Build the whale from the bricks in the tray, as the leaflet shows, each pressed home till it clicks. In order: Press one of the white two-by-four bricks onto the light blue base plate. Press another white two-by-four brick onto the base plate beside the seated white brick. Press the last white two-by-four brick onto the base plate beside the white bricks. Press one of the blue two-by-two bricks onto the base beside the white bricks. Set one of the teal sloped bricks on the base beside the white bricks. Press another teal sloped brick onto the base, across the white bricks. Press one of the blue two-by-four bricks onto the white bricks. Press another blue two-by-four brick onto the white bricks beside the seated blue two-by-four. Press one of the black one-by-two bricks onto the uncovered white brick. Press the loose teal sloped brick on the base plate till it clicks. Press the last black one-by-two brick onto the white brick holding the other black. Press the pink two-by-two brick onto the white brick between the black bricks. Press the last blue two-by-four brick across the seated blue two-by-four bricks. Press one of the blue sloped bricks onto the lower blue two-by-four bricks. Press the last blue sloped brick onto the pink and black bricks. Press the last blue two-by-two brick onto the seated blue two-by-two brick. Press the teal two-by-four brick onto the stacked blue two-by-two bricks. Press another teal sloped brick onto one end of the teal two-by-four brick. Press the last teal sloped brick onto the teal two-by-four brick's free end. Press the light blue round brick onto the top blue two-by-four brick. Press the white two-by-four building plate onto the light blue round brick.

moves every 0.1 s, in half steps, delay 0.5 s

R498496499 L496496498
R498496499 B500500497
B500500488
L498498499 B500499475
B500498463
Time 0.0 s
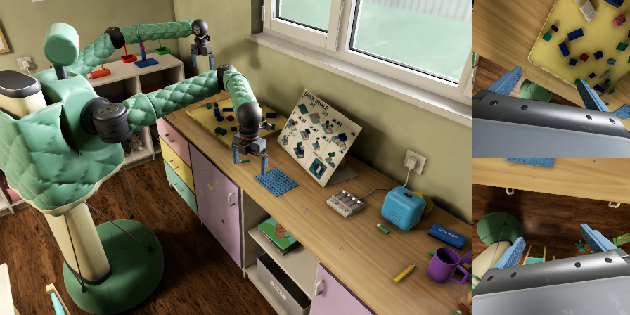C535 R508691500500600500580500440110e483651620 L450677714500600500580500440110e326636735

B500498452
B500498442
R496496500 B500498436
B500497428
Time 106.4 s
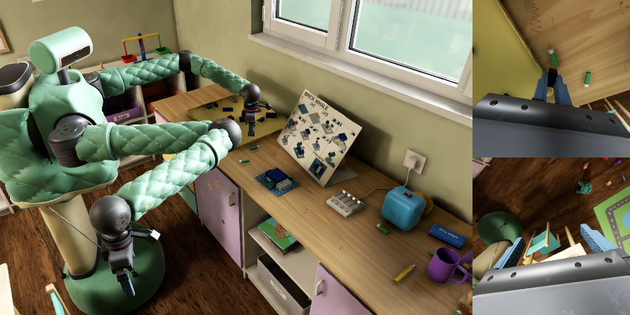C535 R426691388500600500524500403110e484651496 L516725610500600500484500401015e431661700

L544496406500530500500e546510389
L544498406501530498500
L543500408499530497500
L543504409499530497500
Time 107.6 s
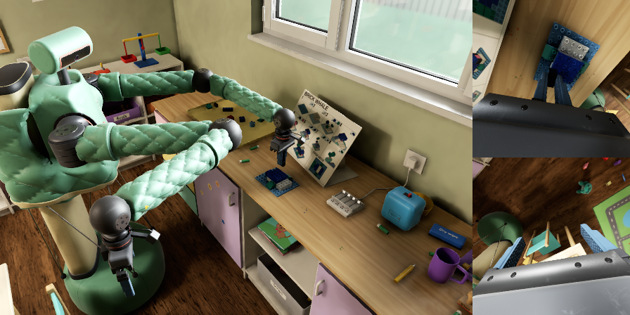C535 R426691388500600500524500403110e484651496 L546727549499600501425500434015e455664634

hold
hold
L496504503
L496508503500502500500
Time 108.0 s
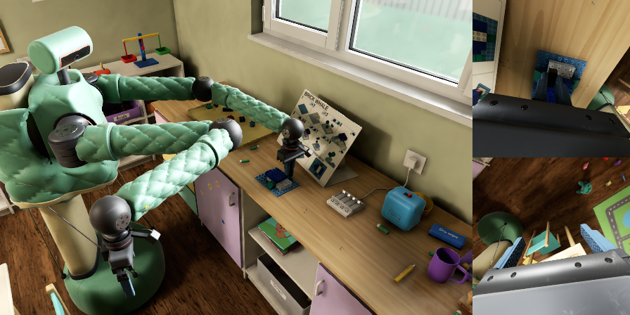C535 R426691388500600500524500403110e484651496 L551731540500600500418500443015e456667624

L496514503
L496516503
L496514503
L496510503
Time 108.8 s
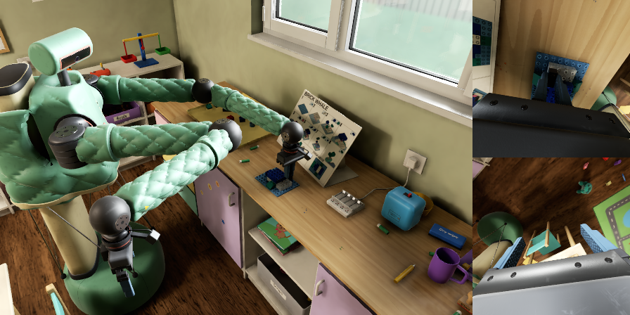C535 R426691388500600500524500403110e484651496 L551735540500600500417500444015e456669624

L497508501
L497508501
L497508501
L497506501
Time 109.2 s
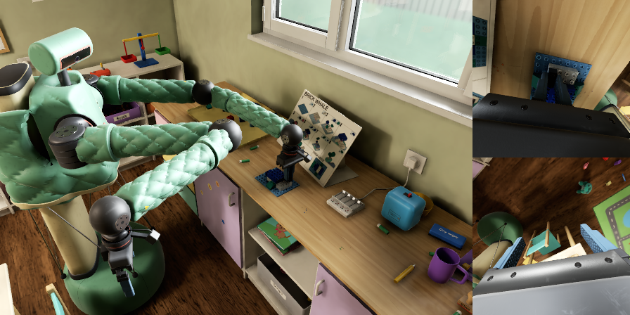C535 R426691388500600500524500403110e484651496 L551738540500600500417500444015e456670625

L497502501
L497498501
hold
hold
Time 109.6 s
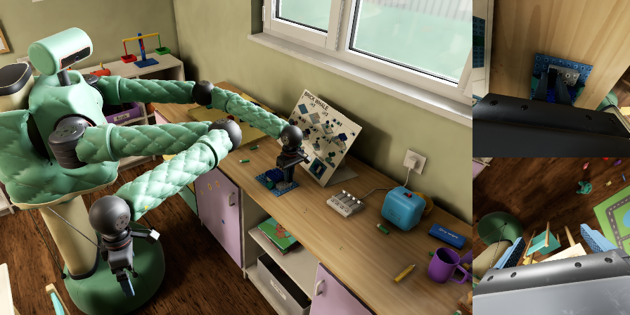C535 R426691388500600500524500403110e484651496 L551739540500600500417500444015e456671624

hold
L496498503500500500513
hold
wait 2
L497490501
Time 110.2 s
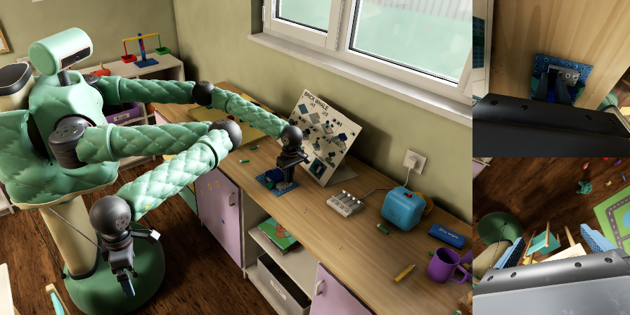C535 R426691388500600500524500403110e484651496 L551739540500600500417500444015e456671624

L497480501
L497472501
L497470501e502490474
L502476514
L510482538
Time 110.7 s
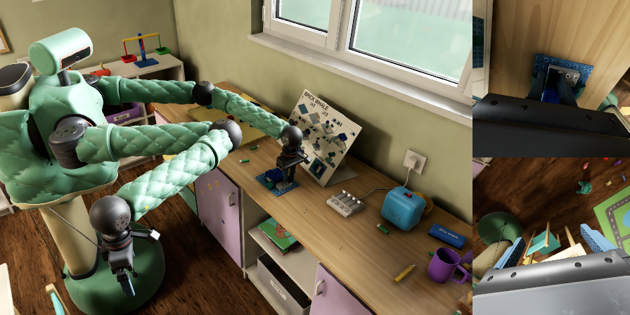C535 R426691388500600500524500403110e484651496 L551739541500600500417500444028e456671625

L516492557
L518500558
L510508543
L502512519
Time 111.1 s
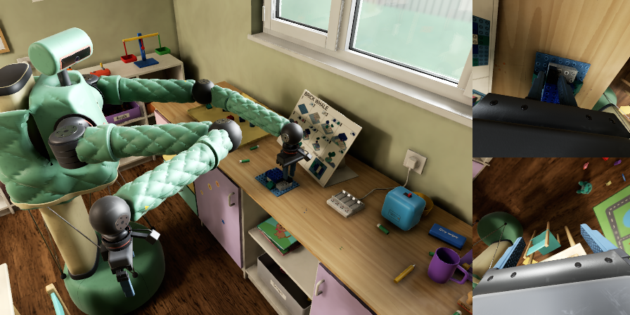C535 R426691388500600500524500403110e484651496 L551734541500600500417500444028e456668625

L496514500
L493516496
L494516499
L495514502
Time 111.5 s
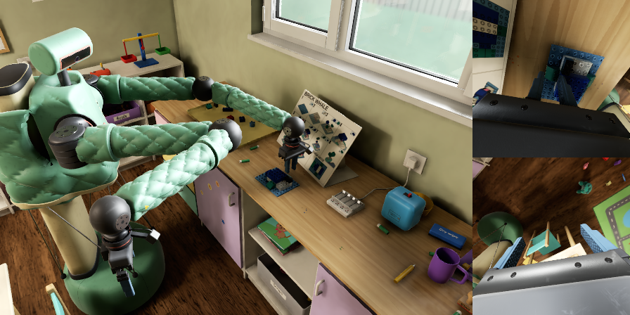C535 R426691388500600500524500403110e484651496 L555734552500600500417500444028e455669632

L496512503
L497512501
L497512501e501510471
L497516501e500512473
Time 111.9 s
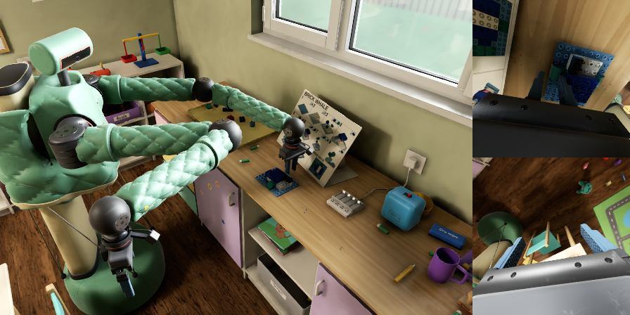C535 R426691388500600500524500403110e484651496 L554738552500600500417500444028e455671632

L497512501
L497504501
L497498501
hold
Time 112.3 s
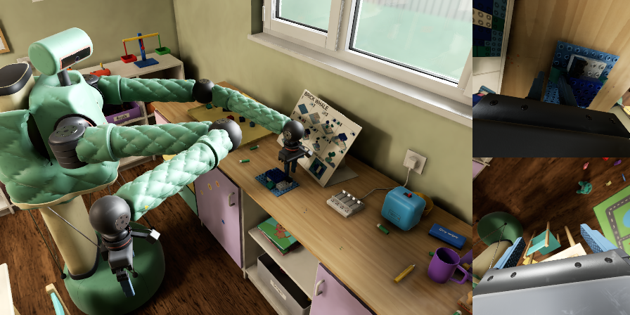C535 R425691388500600500524500403110e484651496 L554740552499600500417499444027e455672631

hold
L497474501
L495452506501500498500
L482448531
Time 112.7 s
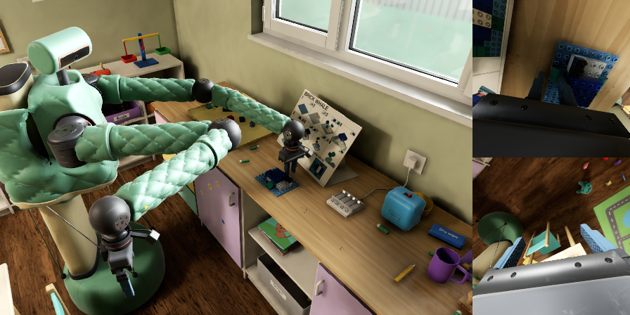C535 R426691388500600500524500403110e484651496 L554740552499600500417499444028e455671631

L467460562e493488564
L458470584e488490588
L453478595e481494598
L449488602499502502500e478504598
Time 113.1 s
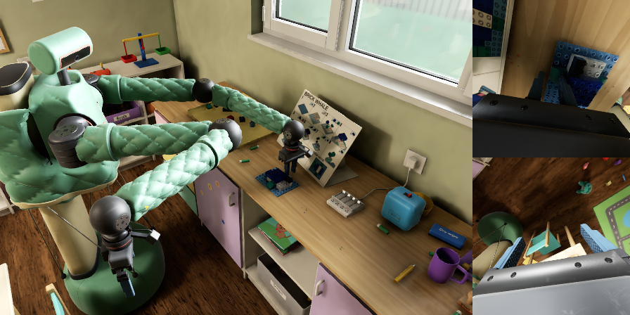C535 R426691388500600500524500403110e484651496 L554737552500600500417500444028e455669633

L449484602e472502598
Re502514510 L449492600e468506591
L450488600e465504590
L449490602e461502588
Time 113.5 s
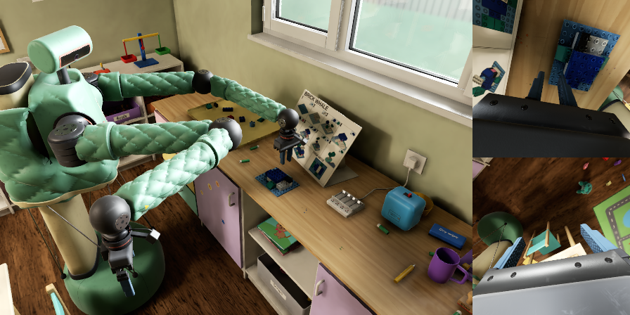C535 R425691388500600500524500403110e484651496 L547730566501600500417501444028e452665654

L449492602500502500500e458500584
L448494601
L449494600
L450496600
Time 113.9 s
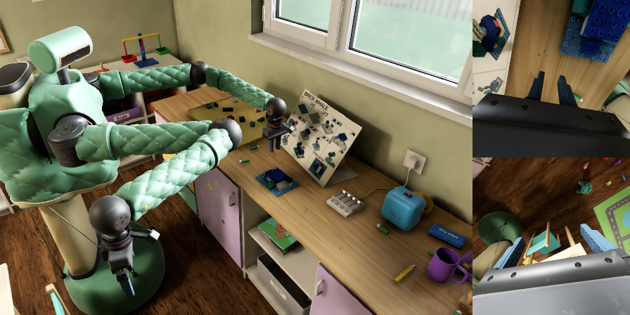C535 R426691388500600500524500403110e484651496 L537728587500600500417500445028e443663678

L449496602e446502574
L449496598501502503500e448498566
L450494600e443502566
L448498601e439508566
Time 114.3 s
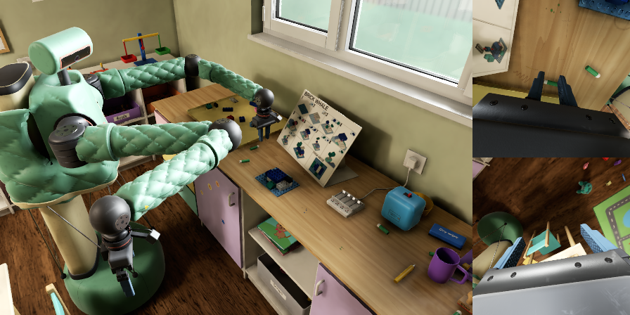C535 R426691388500600500524500403110e484651496 L526727609501600500416501446028e432663698

L450496600e436504562
L449498602500502500500e431504562
L449498598e435506555
L449500600e432508551
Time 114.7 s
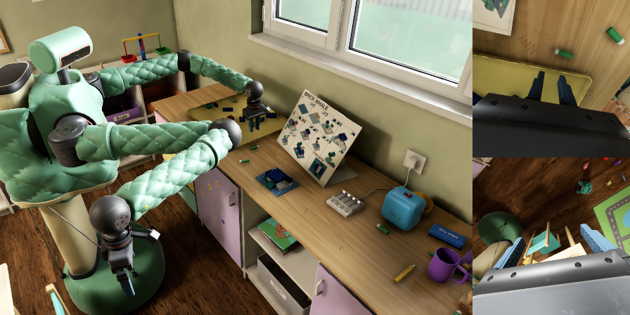C535 R426691388500600500524500403110e484651496 L515726630500600500416500446028e417662716

L450498600e431506549
L451500599e431506544
L451500599e430506541
L449500602500502500500e430506539
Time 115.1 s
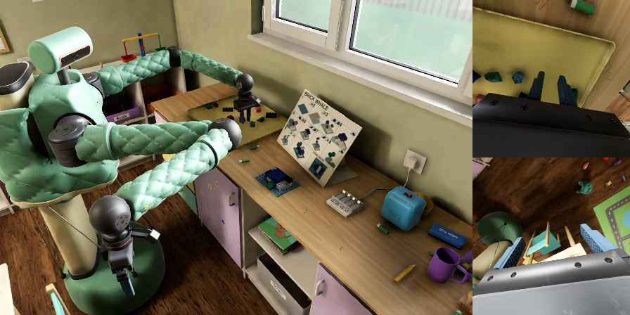C535 R426691388500600500524500403110e484651496 L504726652500600500415500447028e401661730

L450500600e431506535
L449502598e431506531
L449502598e433506527
L449502598e435506524
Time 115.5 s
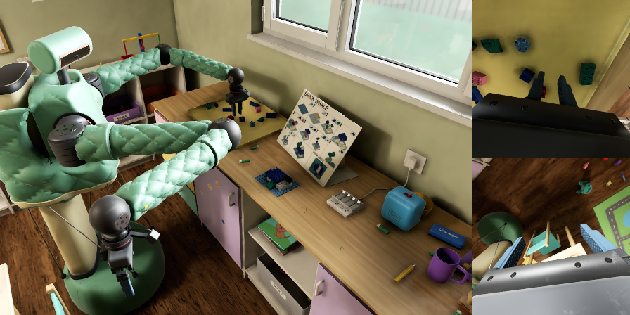C535 R426691388500600500524500403110e484651496 L493727673500600500415500447028e383662741

L451504599e436504522
L452506597502502501500e440504517
L450508596e441506515
L450512596e442506514
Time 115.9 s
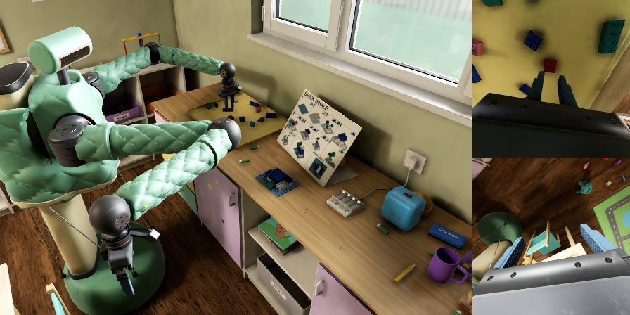C535 R426691388500600500524500403110e484651496 L482727695500600500415500448028e365662749

L455514587500500500500
L466516564
L478516540
L492508516
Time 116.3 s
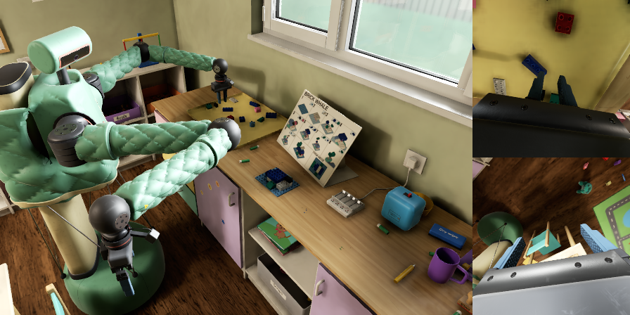C535 R425691388500600500524500403110e484651496 L472729716500600500414500449028e349663754

hold
hold
hold
L496496498
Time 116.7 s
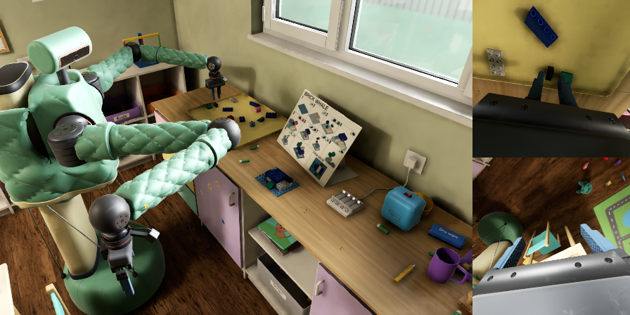C535 R425690388500600500524500403110e484651496 L463733733500600500414500449028e339664756

hold
hold
L498494495
hold
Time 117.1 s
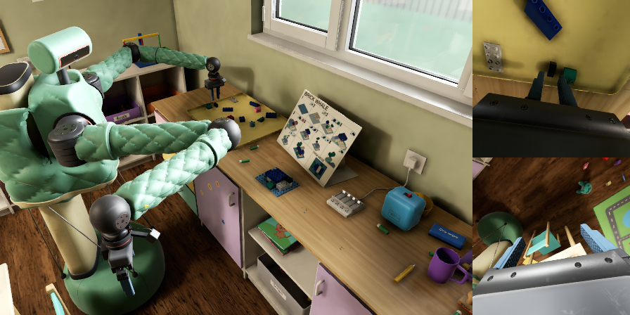C535 R426691388500600500524500403110e484651496 L463734734500600500414500449028e338664756

L499496497
hold
hold
L499502497500502500500
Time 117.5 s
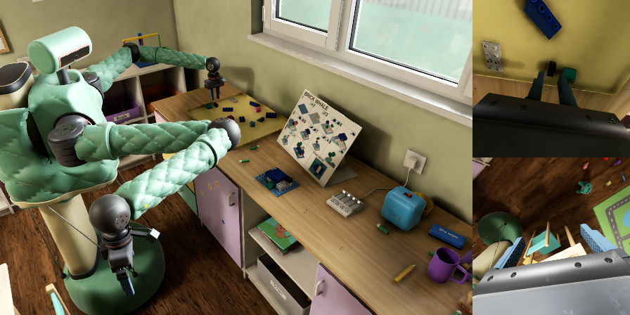C535 R426691388500600500524500403110e484651496 L462734734500600500414500449028e338664756

L499510497
L498518499
L498522499
L501526498
L501524498
L498522499
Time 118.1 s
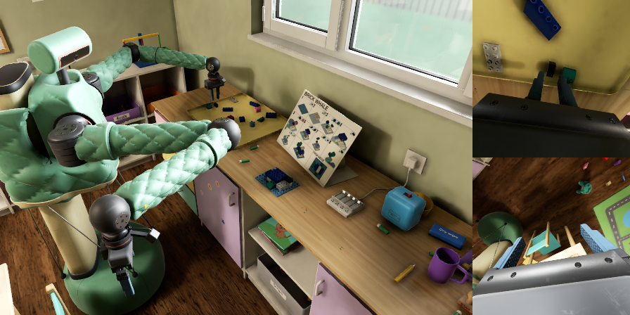C535 R425691388500600500524500403110e484651496 L462735734500600500414500450028e338665756

L496518498
L499508497
hold
hold
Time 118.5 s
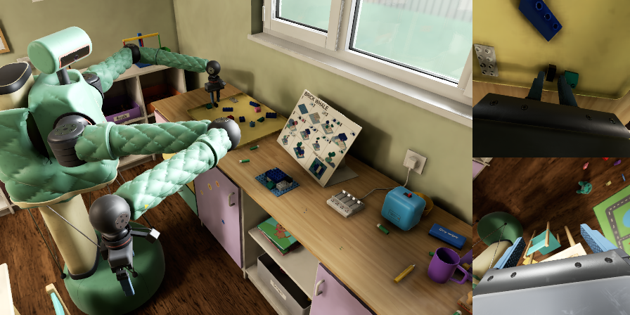C535 R425691388500600500524500403110e484651496 L463741734500600500414500450028e339666755

hold
hold
L498496499500500500473
hold
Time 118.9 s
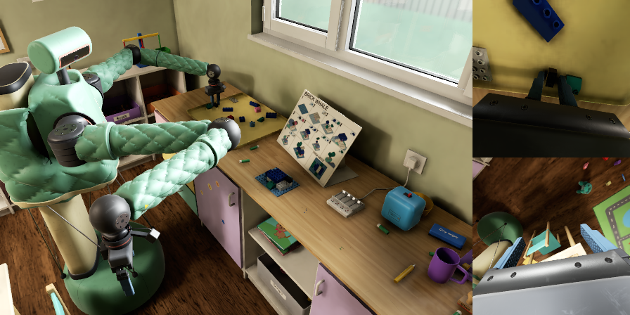C535 R426691388500600500524500403110e484651496 L463745734500600500414500450028e339667755

hold
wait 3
L499492497
L499468497
L501446494e512482499
